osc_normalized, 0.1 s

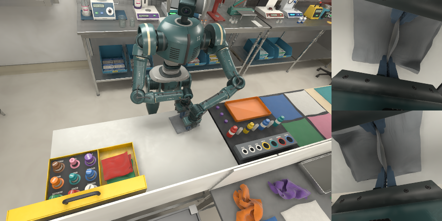R 300 6 16, 8 1 -100, 12 -99 0, 4. L 398 15 15, -8 0 -100, -10 99 1, 4. Base. Camera 931 -417 961, -57 27 -77, 27 95 13

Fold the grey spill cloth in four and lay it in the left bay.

[0.002, -0.001, 0.029, 0.000, 0.000, 0.000, 0.97, -0.001, -0.001, 0.027, 0.000, 0.000, 0.000, 0.98, 0.000, 0.000, 0.000]
